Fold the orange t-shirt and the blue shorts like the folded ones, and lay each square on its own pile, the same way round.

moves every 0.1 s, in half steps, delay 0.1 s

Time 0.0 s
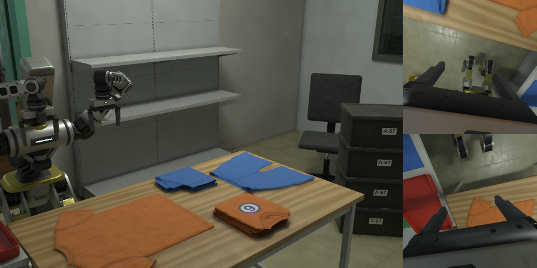C517 R345628630500600500576500564110e275588633 L395629682500600500424500435110e403594751

hold
B505500500
B516500500
B531500500
B545500500
B554500500
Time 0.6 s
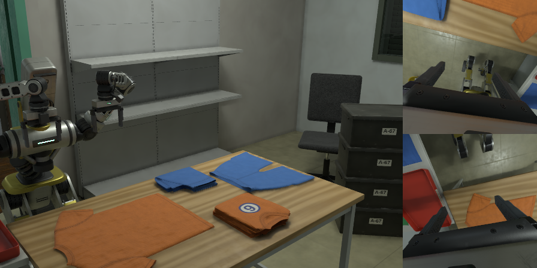C517 R353628621500600500576500564110e282588624 L403629673500600500424500435110e410594742

B557500500
B554500499
B547500499
B536500500
B521500500
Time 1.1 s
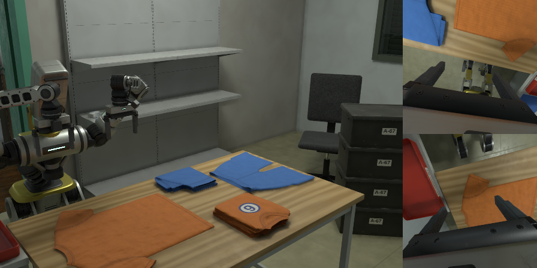C517 R370628600500600500577500564110e300589603 L420630651500600500424500436110e428594721

hold
hold
hold
hold
hold
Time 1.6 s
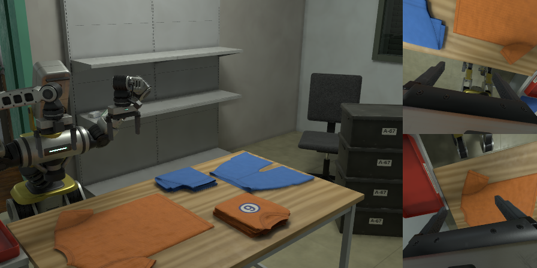C517 R371628599500600500577500564110e301588602 L421629651500600500423500436110e429594720

hold
R499508503500506500460 L504508500500506500460
R499516503500512500460 L508516499500512500460
R499522503500516500460 L513522499500516500460
R500524504500518500460 L514524498500520500470
R500526504500520500500 L514524498500522500500
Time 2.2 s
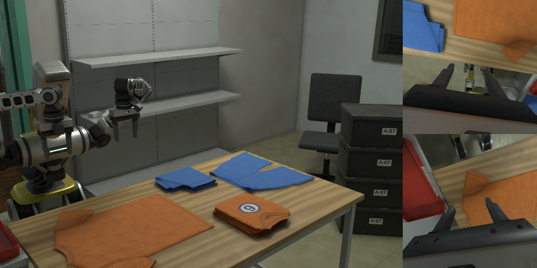C517 R371631599500600500582500557056e300589602 L423633650500600500418500443056e432597720

R500528504500522500500 L515526500500522500500
R498530505500524500500e495510487 L517530499500522500500
R499532507500526500500e496510484 L517532499500524500500
R498536505500528500500e496510484 L519534499500526500500
R498536505500528500500e498512484 L521536498500528500500
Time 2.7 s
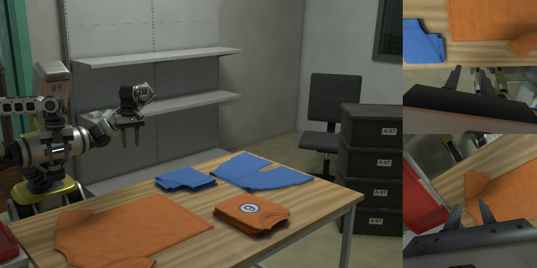C517 R371640601500600500593500537040e299590599 L428641650500600500407500463040e436602720

R499538507500528500500 L521536498500530500500
R499538507500530500500 L521536498500530500500
R499538507500532500500 L522538500500532500500
R499540507500532500500e499506492 L523540499500532500500e512520504
R497542508500532500500e500512485 L523540497500532500500
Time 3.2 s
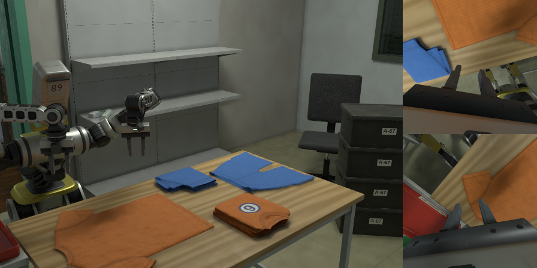C517 R370650603500600500600500509040e298592597 L433651650500600500400500491040e441608721

R497542508502532499500 L523540497500532500500
R499542507500532500500 L523542499500532500500
R499542507500532500500 L523542499499532498500
R499542507500534500500e505506496 L523540499499532498500
R499542507500532500500e505512487 L523540499500532500500
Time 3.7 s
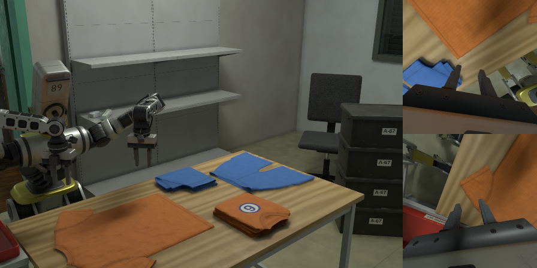C517 R370662605500600500598500478040e299593596 L440662649500600500402500522040e445614721

R499540507500532500500e507510491 L523540499500532500500
R499538507500530500500e506502500 L523538497500532500500
R496538506500530500500e510500502 L521536498500530500500
R498536505500528500500e508506494 L519536499500528500500
R498534505500528500500e509512485 L519534499500526500500
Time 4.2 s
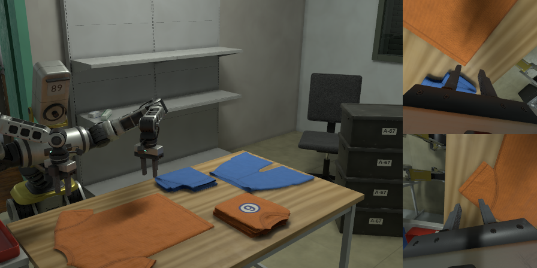C517 R369672606500600500587500451040e302595594 L446673649500600500413500549040e447620721

R499534507500526500500e509510490 L519532499500526500500
R499532507500524500500 L517530499500524500500
R498530505500522500500 L515528500500522500500
R500526504499520498500 L514526498500520500500
R499524503500518500500 L514524498500518500500
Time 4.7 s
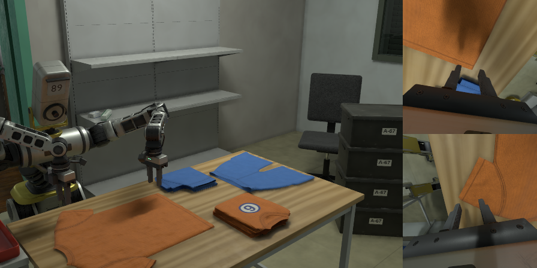C517 R369681608500600500573500432040e305596593 L450681649500600501427499568040e449624720

R499520503500516500500 L513520499498518501500
R499518503500516500500e507506497 L511518500497516499500
R499510503e504506494
hold
R500500500 L500500500
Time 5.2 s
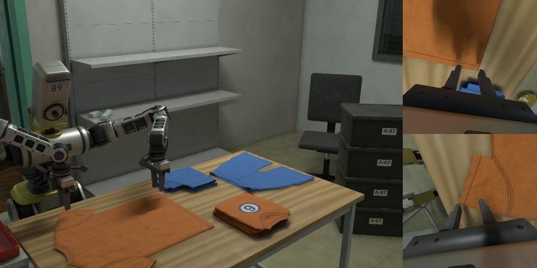C517 R368686609500600500564500424040e306597593 L453686649500600500436500576040e450626721

hold
hold
R500504500 L499504498
R500510500 L499510498
R498516501 L497516499
R498518501e504514488 L498518501
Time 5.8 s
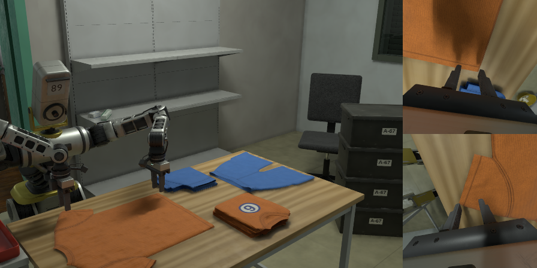C517 R368687609500600500565500424040e307598592 L453687648500600500435500576040e450627720

R498520501e504518483 L498518501
R499520498e503518486 L497520499
R499518498e505512491 L497520499e500498494
R500518500 L497518499
R500516500 L497514499
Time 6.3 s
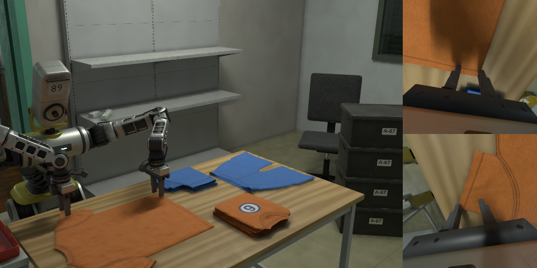C517 R368692609500600500565500424040e309602589 L452692648500600500435500576040e450627720

R498512501 L498514501
R498506501
hold
hold
L498506501503500501500
hold
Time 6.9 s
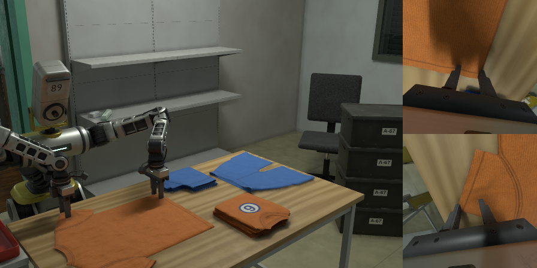C517 R368694609500600500565500424040e309602589 L452694648501600500435501576040e450628720

R498506501500500500497 L498506501501500502497
L500506500501500502508
R500506500501500502497 L501506502501500502497
R499506498
R499506498500500500497 L499506503503500501497
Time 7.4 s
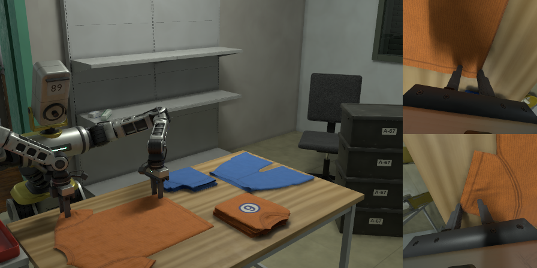C517 R368694609500600500565500424035e309602589 L452694648500600499435501576035e450628720

hold
R498506501500500500497 L500506500501500502497
hold
R500506500499500503497 L501506502501500502497
hold
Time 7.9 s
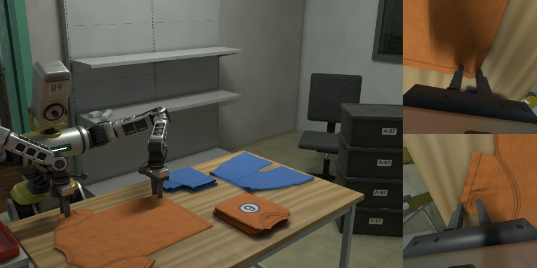C517 R368694609500600500564500424026e309602589 L452694648500600499435501576026e450628720

R500506500500500500497 L499506503502500499497
hold
R497506499500500500497 L501506502503500501497
hold
R500506500501500502497 L500506500501500502497
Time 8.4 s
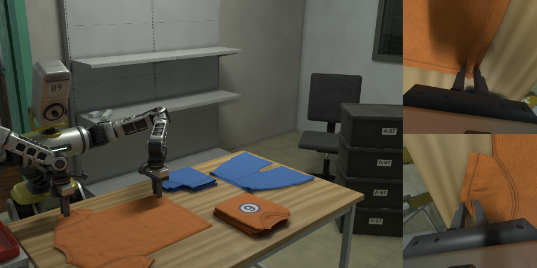C517 R368694609501600500564499423021e309602589 L452694648500600500435500576020e450628719

hold
R500506500500500500497 L501506502501500502497
hold
R497506499500500500497 L499506503502500499497
hold
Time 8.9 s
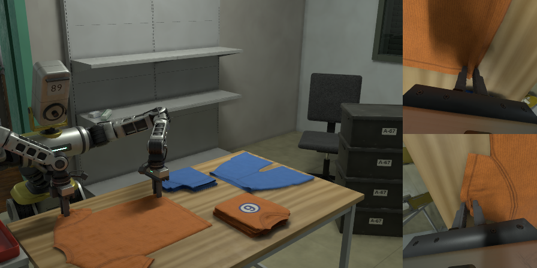C517 R368694609501600500564499423013e309602589 L452694648500600499436501576012e450628720

R499506498501500502497 L501506502501500502497
L501506502501500502500
R500506500499500503497 L500506500503500501497
hold
R498506501500500500497
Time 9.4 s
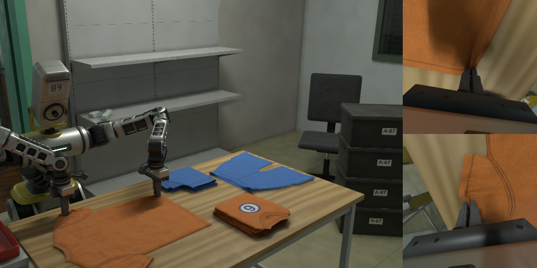C517 R368694609500600500564500423005e309602589 L452694648500600500436500576004e450628719

L501506502500500500500
hold
hold
hold
R498506501501498502508
hold
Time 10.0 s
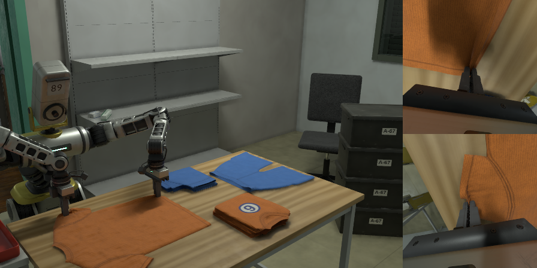C517 R368694609501600500564499423003e309602589 L452694648500600500436500577004e450628719

R500506500501500502508
hold
hold
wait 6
R493502505500500500506 L496502506
R488498512 L490498513
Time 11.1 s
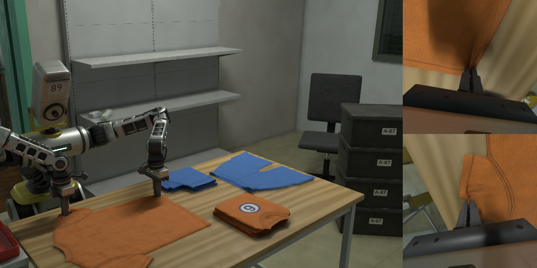C517 R368694609500600500564500423004e309602589 L452694648500600500436500577004e450628720

R483496518 L486494519
R483494522 L483494522
R481494523 L481496523
R478496526 L478498526
R477500529 L477498527
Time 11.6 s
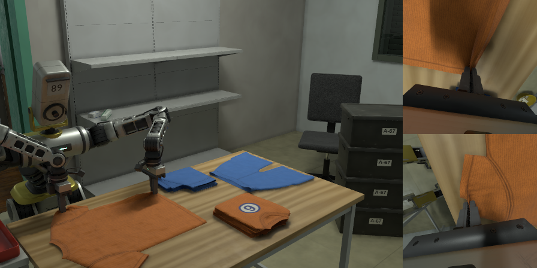C517 R363693615500600500564500423004e306599591 L447693654500600500436500577004e450629726

R475500530 L475498530
R475500530 L475500530
R474500530e495484515 L474500530e494502528
R474500530 L474500530e494502528
R474500530 L474500530e494506528
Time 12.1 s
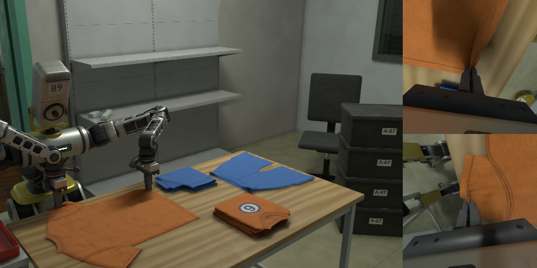C517 R356692623500600500564500423004e304596594 L440692663500600500436500576004e449630734

R475500530 L477500529e495508530
R477500529 L477500529
R478500526 L478500526
R479500524 L481500523
R482500520 L482500520
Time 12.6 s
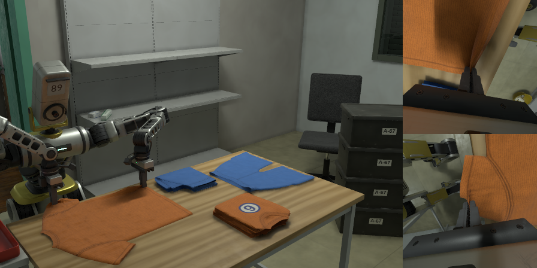C517 R349692630500600500564500423004e303593597 L434692670500600500436500576004e447633741

R487498516 L485500517
R495486509501500502500 L493496509501500502500
R500472500503500503500 L499492503503500503500
R506462493503500503500 L501488497506500504500
R510456487504500505500 L502486495506500504500
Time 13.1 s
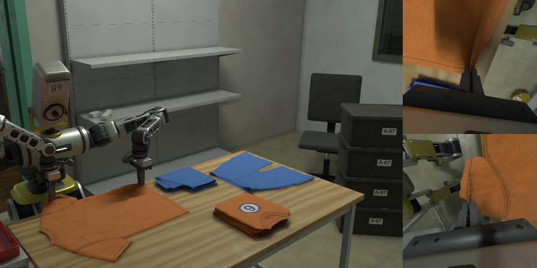C517 R348687632499600501564502423004e299593597 L432691672498600502436497576004e447633741

R516452481506500504500 L506486493504500505500
R520452475506500504500e481506491 L508486492507500506500
R525454470506500504500e491504493 L507486491507500506500
R527456467504500505500e499508492 L509486490507500506500
R529460464505498507500e505510491 L511488489509500505500
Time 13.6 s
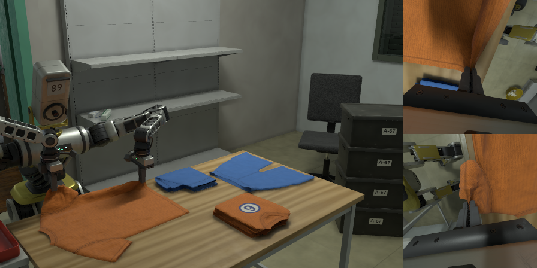C517 R354674625495600506564508424004e295595594 L434687670493599508436490576004e448630737

R530462464507498506500 L509488490509500507500
R530462464506500504500 L509488490508500508500
R530464464504500505500 L508488488507500506500
R530468464504500505500 L508490488507500506500
R531472465506500504500 L510492487507500506500
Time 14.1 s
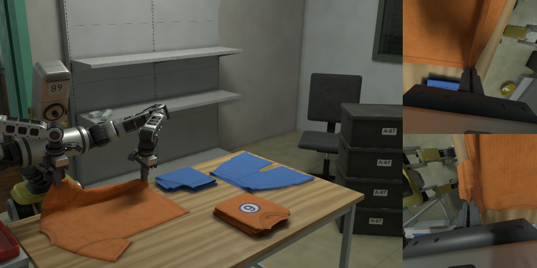C517 R362664615490599512564516425004e299597592 L436684667487598515437480575004e449627730

R529478466504500505500 L511494489506500504500
R527486467503500503500e526504500 L509496490506500504500
R525492470503500503500 L508498492
R520496475 L506498493503500503500
R513498484 L505500496
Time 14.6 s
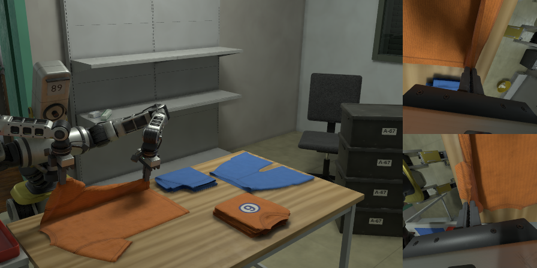C517 R370660607487598516563520425004e305599591 L438682664484597520438474574004e449626725

R504500494500500500500
hold
hold
hold
hold
hold
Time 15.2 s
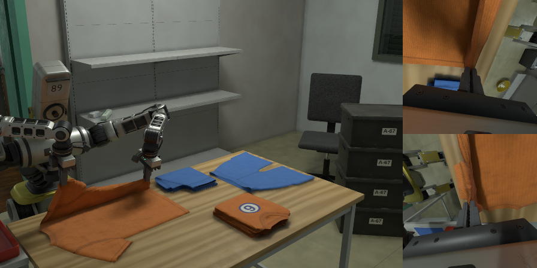C517 R370660606487598516563520425004e306600591 L439682664483597520438474574004e449626725

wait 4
R509504490503500501500 L503502497503500503500
R518508480503500503500 L504502494506500504500e499492483
R523512471504500505500 L507504491507500506500e499492477
R526512470504500505500 L509502490508500508500
R529518466504500505500 L509504490510500509500
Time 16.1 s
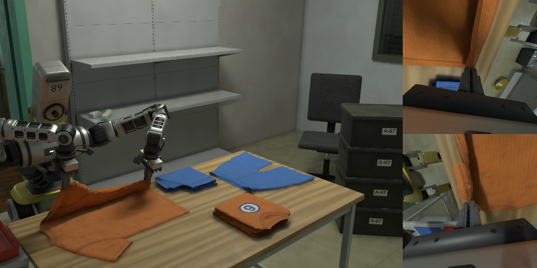C517 R375662601484597519563525426004e312603589 L440683662479595525439468572004e449625720

R529524464504500505500 L509504490510500509500
R529528464506500504500 L509506490512500508500
R529532464506500504500 L509506490513500510500
R529534464506500504500e542530498 L509508490513500510500
R529536466506500504500 L509508490511500511500
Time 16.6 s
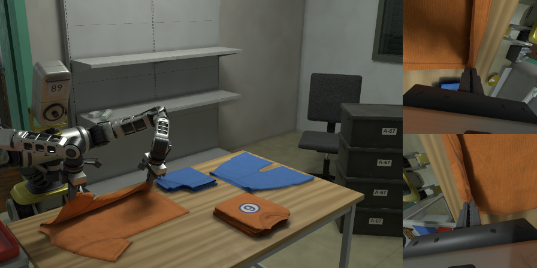C517 R383670591480595524561531427004e323611587 L443685659471589535442454568004e449626711

R529538466506500504500 L509510490513500510500
R529540466507500506500 L509510490513500510500
R525542470505500507500 L507510491510500509500
R522544474504500505500 L505512491510500509500
R516544481503500503500 L504512494510500509500
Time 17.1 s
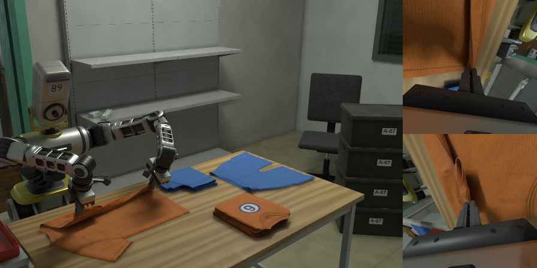C517 R390681582475592529559538429004e335624588 L445687657463582544447442562004e449629702

R512544486503500503500 L505512496509500507500
R508538492503500503500 L504510498507500506500
R505532496503500503500 L501508497507500506500
R501518497 L500504500
hold
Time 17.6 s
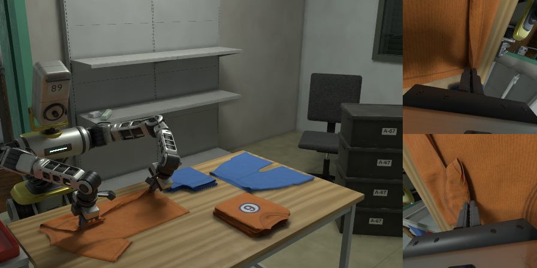C517 R392690580473591532558542431004e340632589 L445690656458576549451435558004e449632697

hold
hold
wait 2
R500500500500500500527 L501500497500500500526
R501500497 L503500497
L503500497
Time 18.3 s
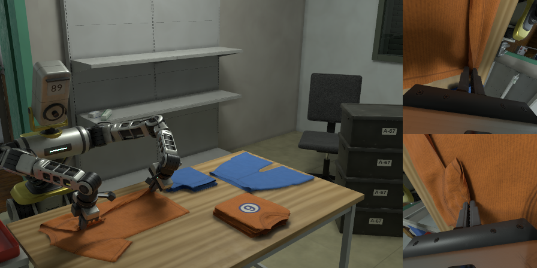C517 R392690580473591532558542430029e340632589 L446690656458577549450436558030e449632697

R502500499 L503500497
R502500499 L503498497
L503498497
L501500497
hold
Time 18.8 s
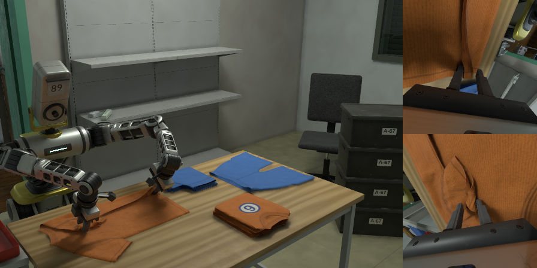C517 R392690580473591532558542431031e341632589 L446689655458577549451436558030e449633696

hold
hold
R506500493497500497510 L506500493497500497510
R511502485493500494500 L510500487492500492500e497488497
R516500481490500491500 L515500483490500491500
R518502480489500489500 L517504482487500490500
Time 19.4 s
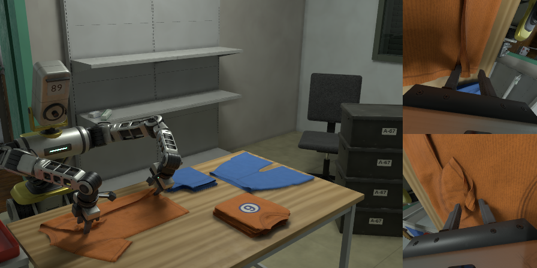C517 R394690578476593529560538429041e341632590 L448689653461580546448439561040e448631695

R519500479487500490500 L518502480485500489500
R519500477486500488500 L518502480484500487500
R521500476484500487500 L519502477483500485500
R520500475484500487500 L519500477483500485500
R520500475484500487500 L519498477481500484500
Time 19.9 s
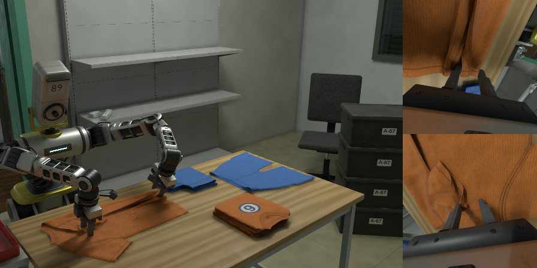C517 R399690572486598516563522425041e340630590 L452690647471589534442455568040e448629697

R520498475484500487500 L519496477480500482500
R521492476486500488500 L517492478477500481500e501482523
R519486479489500489500 L516490481477500481500e501482528
R515484483490500491500 L515486483480500482500e500484526
R512482486493500494500 L513482484481500484500
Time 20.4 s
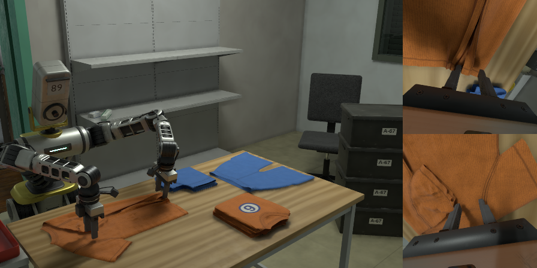C517 R404688565497600504564505424041e339628590 L457688642487598516437479575040e448625704

R509480490496500495500 L510480487483500485500
R508478494497500497500 L509480490485500489500
R507478497497500499500 L507482491487500490500
R506482498497500499500 L506484493490500491500
R502490499 L503490497
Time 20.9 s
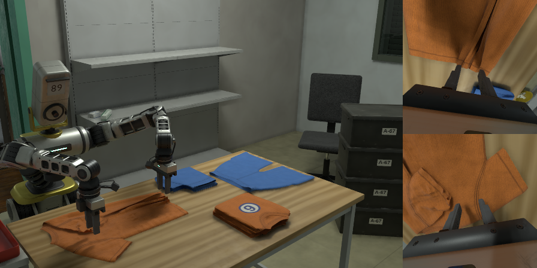C517 R407683563500600500564500423041e340626591 L460683639499600502436498576040e448623709

hold
L500500500500500500500
hold
L499500503500500500497
L495502509500502500497
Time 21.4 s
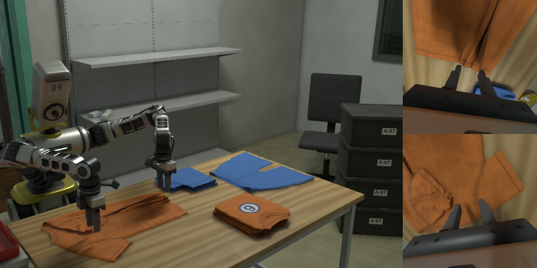C517 R407682563500600500564500423041e340626591 L460682638500600500436500576037e448623710

L490506517500504500497
L486508523500506500500
L485510526500506500497
L484514524500506500500
L486518523500508500497e500502522
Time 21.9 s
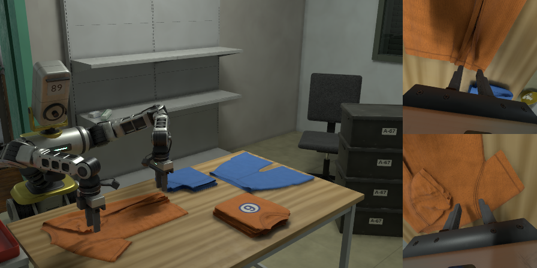C517 R407682563500600500564500423041e340626591 L456684644500600500439500580031e449624716

L489522520500508500500
L489522515500506500497
L492526512
L495526509501502502497
L498524505
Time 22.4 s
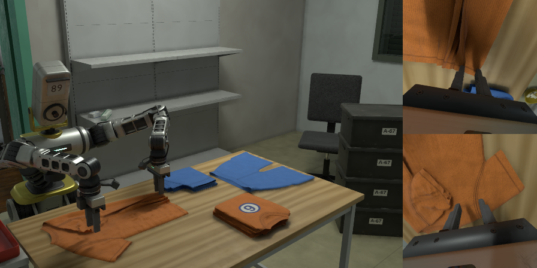C517 R407682563500600500564500423041e340626591 L454691648500600500443500582022e450627720

L498520501500502500497
L498512501
L498506501500500500497
hold
L501506502503500501497
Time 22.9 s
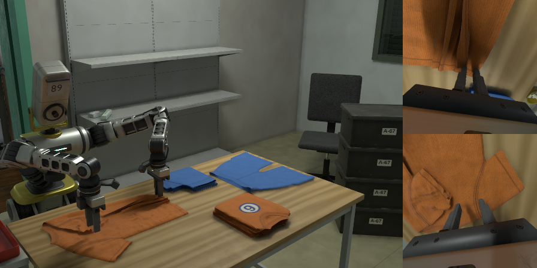C517 R407682563500600500564500423041e340626591 L454693648500600499444501583016e450627720

hold
L499506503501500502497
hold
L499506503502500499497
hold
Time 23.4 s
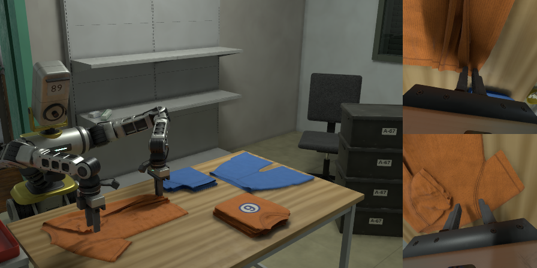C517 R407682563500600500564500423041e340626591 L454693648501600499444501583005e450628720

L501506502501500502497
hold
hold
hold
L494506507503496501500
L489504511503494501500
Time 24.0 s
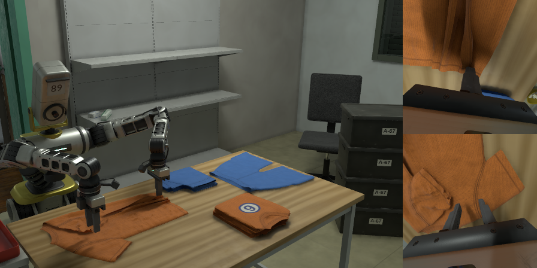C517 R407682563500600500564500423041e340626591 L453693648500600499444501583000e450628720

L485504517503492501500
L482506520501492502500
L479506522500490500500
L477504523502488499500e498496520
L477504523503490501500e497494519
